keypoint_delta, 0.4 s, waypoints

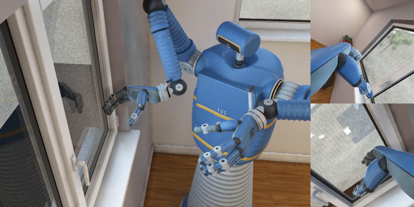R -191 975 1229, -60 36 -71, -78 -8 62, 127, tips 27 -2 198, 37 150 200, 7 152 200, -22 152 194. L 155 872 907, -96 29 -2, 0 5 100, 154, tips 26 17 196, 37 -167 199, 7 -168 200, -22 -169 194. Camera 2359, -1 60 80, 100 2 0

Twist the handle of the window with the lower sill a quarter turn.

R496488448484568562532520486t500519500i500479500m500480500r500480500 L510495475499500500501500500
